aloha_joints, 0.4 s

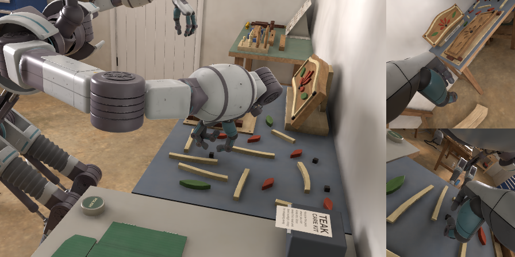R joints 130 42 -97 89 125 -107 -122, 681 -211 24, -4 1 -100, -99 13 4, 11, tips 24 36 133, 26 80 135, 9 54 93. L joints 133 112 -77 104 114 -79 -37, 451 683 177, 0 0 -100, -86 51 0, 26, tips 22 -35 153, 30 -81 154, 6 -81 154. Torso joints 275. Camera 722 -1272 609, -9 89 -44, 99 13 6
[2.323, 1.954, -1.350, 1.818, 1.998, -1.379, -0.639, 0.22, 0.022, -0.035, 0.153, 0.030, -0.081, 0.154, 0.006, -0.081, 0.154, 2.261, 0.726, -1.699, 1.548, 2.187, -1.872, -2.128, 0.09, 0.024, 0.036, 0.133, 0.026, 0.080, 0.135, 0.009, 0.054, 0.093, 0.275]

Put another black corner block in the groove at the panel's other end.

[2.324, 1.954, -1.349, 1.819, 1.997, -1.380, -0.638, 0.22, 0.022, -0.035, 0.153, 0.030, -0.080, 0.154, 0.006, -0.082, 0.154, 2.237, 0.729, -1.706, 1.552, 2.169, -1.852, -2.139, 0.08, 0.024, 0.037, 0.133, 0.026, 0.079, 0.136, 0.009, 0.054, 0.093, 0.275]
